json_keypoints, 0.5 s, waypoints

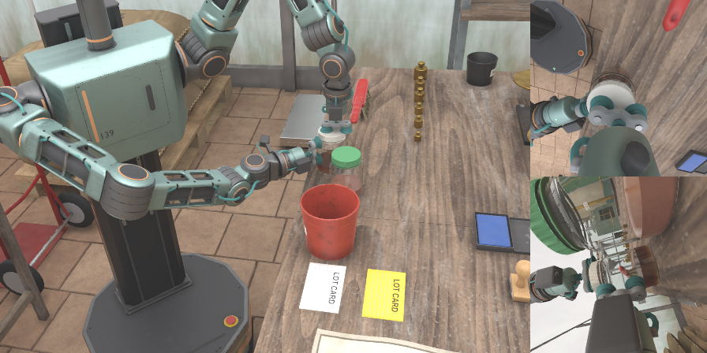R 364 397 924, 8 100 -3, -1 -3 -100, 0. L 373 432 964, -1 -2 -100, 66 75 -2, 0. Camera 1348 -309 1711, -72 39 -58, 52 85 -8
{"right": {"points": [354.2, 277.0, 927.4, 364.2, 396.8, 934.2, 364.1, 396.2, 914.2]}, "left": {"points": [374.1, 434.4, 1083.5, 379.7, 439.9, 963.3, 366.6, 424.8, 963.7]}}

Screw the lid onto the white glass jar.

{"right": {"points": [360.2, 284.8, 926.1, 370.7, 404.5, 933.1, 370.6, 404.1, 913.1]}, "left": {"points": [374.2, 425.0, 1069.8, 384.3, 423.0, 949.8, 364.3, 423.5, 949.8]}}
